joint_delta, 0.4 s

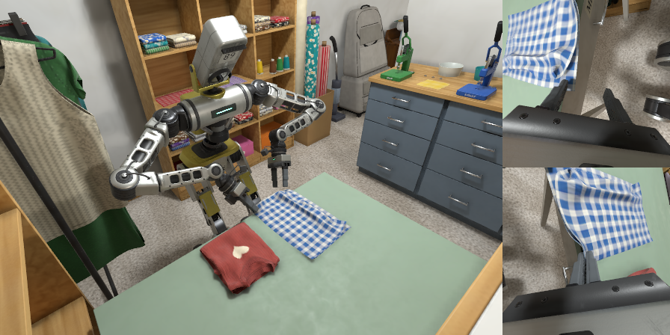R joints 70 54 -99 133 -153 52 -1, 398 -89 798, 54 42 -73, 80 0 60, 3. L joints 48 57 -85 141 -158 62 -5, 337 94 780, 50 -40 -77, -84 0 -55, 67. Torso joints 322. Base. Camera 1036 -527 1523, -68 47 -57, 60 79 -7

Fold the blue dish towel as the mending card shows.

R499497497495507499498497 L513496508506520512497500 B500500500
